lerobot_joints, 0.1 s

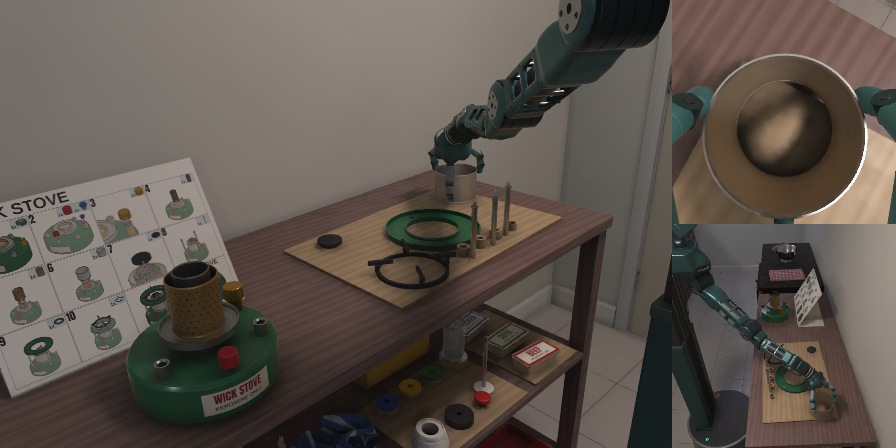R joints 35 53 25 35 -24 110, 648 -407 68, 24 -42 -87, -97 -5 -25, 117, tips 0 -67 153, 58 34 153, -58 33 153. Torso joints 742. Base. Camera -282 750 557, 72 -57 -39, -64 -77 -6
{"j1.pos": 35.4, "j2.pos": 53.1, "j3.pos": 25.2, "j4.pos": 35.1, "j5.pos": -24.2, "j6.pos": 109.9, "grip.pos": 79, "thumb_x.pos": 0.0, "thumb_y.pos": -67.1, "thumb_z.pos": 152.6, "index_x.pos": 58.0, "index_y.pos": 33.5, "index_z.pos": 152.6, "middle_x.pos": -58.0, "middle_y.pos": 33.5, "middle_z.pos": 152.7, "t1.pos": 742.1, "forward.pos": 0.0, "left.pos": 0.0, "turn_left.pos": 0.0}

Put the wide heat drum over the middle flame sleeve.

{"j1.pos": 35.1, "j2.pos": 50.1, "j3.pos": 33.8, "j4.pos": 28.9, "j5.pos": -28.7, "j6.pos": 116.7, "grip.pos": 67, "thumb_x.pos": 0.0, "thumb_y.pos": -55.2, "thumb_z.pos": 153.3, "index_x.pos": 40.0, "index_y.pos": 23.1, "index_z.pos": 153.4, "middle_x.pos": -40.1, "middle_y.pos": 23.1, "middle_z.pos": 153.5, "t1.pos": 742.1, "forward.pos": 0.0, "left.pos": 0.0, "turn_left.pos": 0.0}
